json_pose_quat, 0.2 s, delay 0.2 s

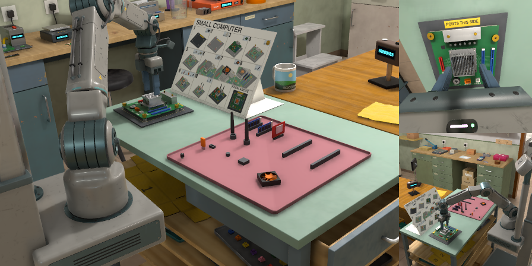R 462 448 85, 0 0 -100, 2 -100 0, 57. Base. Camera -264 -983 626, 49 77 -41, 83 -56 -6
{"arm": {"position": [0.462, 0.448, 0.085], "rotation": [0.002, -1.000, -0.008, -0.002], "gripper": 0.057}, "base": [0.000, 0.000, 0.000]}

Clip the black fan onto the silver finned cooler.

{"arm": {"position": [0.460, 0.358, 0.106], "rotation": [0.002, -1.000, 0.018, -0.002]}, "base": [0.000, 0.000, 0.001]}
